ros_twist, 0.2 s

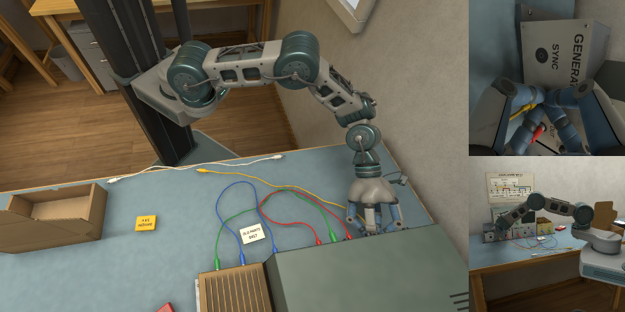R 822 -61 64, 62 -57 -54, -19 -77 60, 4, tips 0 -15 154, 9 0 151, 0 8 151, -16 0 154. Base. Camera 606 -382 664, -33 41 -85, 79 61 -1

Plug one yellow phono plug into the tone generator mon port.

twist: {linear: {x: -0.001, y: -0.007, z: 0.000}, angular: {x: 0.01, y: 0.00, z: -0.03}}
gripper: {position: 0.000}
thumb: {thumb_x: 0.000, thumb_y: 0.000, thumb_z: 0.000}
index: {index_x: 0.000, index_y: 0.000, index_z: 0.000}
middle: {middle_x: 0.000, middle_y: 0.000, middle_z: 0.000}
ring: {ring_x: 0.000, ring_y: 0.000, ring_z: 0.000}
cmd_vel: {linear: {x: 0.000, y: 0.000}, angular: {z: 0.00}}
